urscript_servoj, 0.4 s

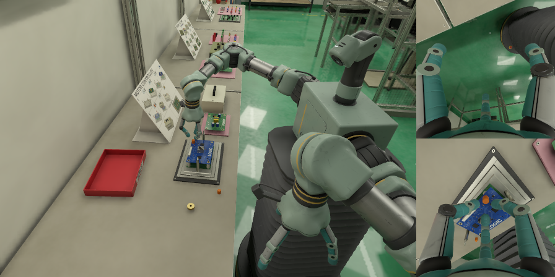R joints 105 48 -110 103 -111 94 24, 492 -269 110, 0 0 -100, -100 -1 0, 26, tips 0 -21 147, 18 10 146, -19 10 146. L joints 148 77 -113 122 -119 147 -101, 299 397 311, 0 0 -100, 0 -100 0, 142, tips 0 82 147, 71 -41 147, -71 -41 147. Torso joints 358. Base. Camera 504 694 823, -7 -79 -61, -100 7 1
servoj([1.8264, 0.8374, -1.9282, 1.8005, -1.9303, 1.6377, 0.4178]) # right
rq_move(208) # right
set_thumb([0.000, -0.021, 0.147]) # right
set_index([0.018, 0.010, 0.146]) # right
set_middle([-0.019, 0.010, 0.146]) # right
servoj([2.5907, 1.3419, -1.9660, 2.1233, -2.0834, 2.5621, -1.7636]) # left
rq_move(0) # left
set_thumb([0.000, 0.082, 0.147]) # left
set_index([0.071, -0.041, 0.147]) # left
set_middle([-0.071, -0.041, 0.147]) # left
set_torso([0.358])
set_base([0.000, 0.000, 0.0000])

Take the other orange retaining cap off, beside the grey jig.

servoj([1.7587, 0.8349, -1.9334, 1.8026, -1.9687, 1.5764, 0.4528]) # right
set_middle([-0.019, 0.011, 0.147]) # right
set_base([0.000, 0.000, -0.0002])
